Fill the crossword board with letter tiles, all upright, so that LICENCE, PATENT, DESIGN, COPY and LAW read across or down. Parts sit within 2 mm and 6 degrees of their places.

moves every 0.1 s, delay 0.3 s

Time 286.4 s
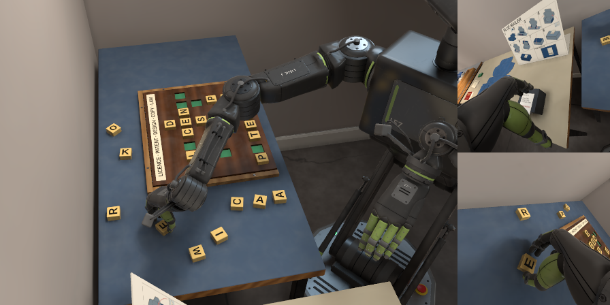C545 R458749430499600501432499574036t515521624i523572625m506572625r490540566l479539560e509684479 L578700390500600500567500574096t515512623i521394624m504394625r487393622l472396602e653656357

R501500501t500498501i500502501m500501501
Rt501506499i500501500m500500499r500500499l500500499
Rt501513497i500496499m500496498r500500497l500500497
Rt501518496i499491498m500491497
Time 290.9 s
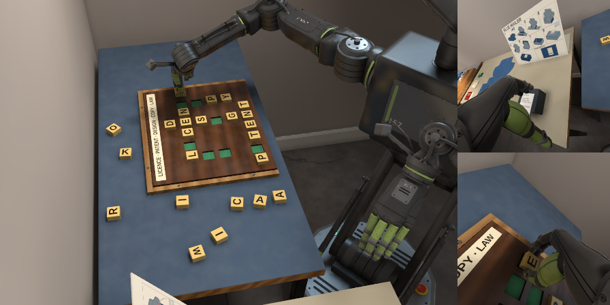C545 R460743565501600502478498598029t515525624i523570625m506569625r490542556l478541551e533674569 L578699390500600500567500574096t515512623i521394624m504394625r487393622l472396602e653656357

R501502500
R501503500
R501504500
R501504500
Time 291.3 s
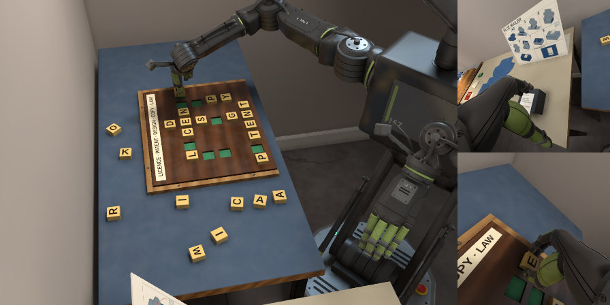C545 R459744566501600502478499598029t515525624i523570625m506569625r490542556l478541551e533674569 L578699390500600500567500574096t515512623i521394624m504394625r487393622l472396602e653656357

R501503499
R501501499
hold
hold
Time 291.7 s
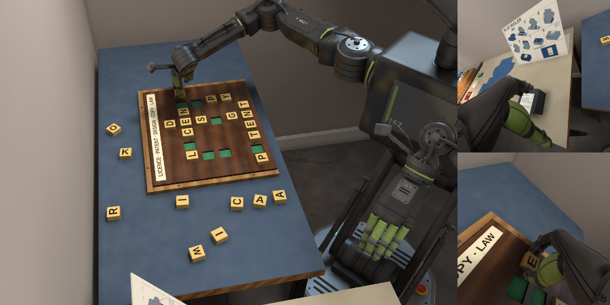C545 R459746566501600502478498598029t515525624i523570625m506569625r490542556l478541551e533674568 L578699390500600500567500574096t515512623i521394624m504394625r487393622l472396602e653656357

R501498500t500512497i500495499m499494498 L506499495500506500500
R501497500t500504499i500498500m500498499 L512499490500515500500
R502496500t500499500i500501500m500501500 L521500482500525500500
R502494499t500497500i500503500m500503500 L526500477500532500500
